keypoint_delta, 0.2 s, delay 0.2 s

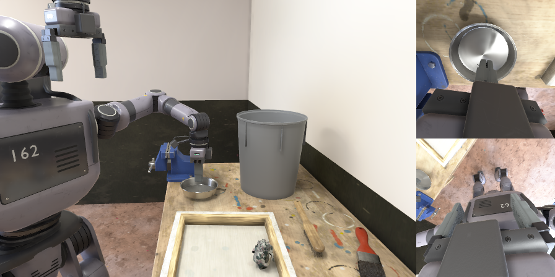R -270 33 631, 0 100 0, -53 0 -85, 94. L -35 425 992, -1 100 1, -9 1 -100, 1. Camera 494, 0 27 96, 100 0 0

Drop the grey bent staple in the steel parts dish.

R500500500 L500508500500500505499500496
